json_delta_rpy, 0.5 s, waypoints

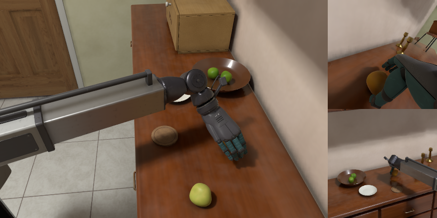R 680 575 48, 26 24 -94, 81 -59 7, 83, tips 15 -2 122, 21 96 121, 4 97 123, -12 97 120, -28 97 101. Camera 725 -1 671, -32 67 -67, 90 44 0

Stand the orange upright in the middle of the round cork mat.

{"arm": {"position": {"x": 2.9, "y": 2.8, "z": -10.8}, "rotation": {"roll": 0.1, "pitch": 0.0, "yaw": 0.0}, "thumb": {"thumb_x": 0.0, "thumb_y": 1.0, "thumb_z": 0.0}, "index": {"index_x": 0.0, "index_y": 2.0, "index_z": 0.0}, "middle": {"middle_x": 0.0, "middle_y": -2.0, "middle_z": 0.0}, "ring": {"ring_x": 0.0, "ring_y": -1.0, "ring_z": 0.0}, "little": {"little_x": 0.0, "little_y": -1.0, "little_z": 1.0}}}
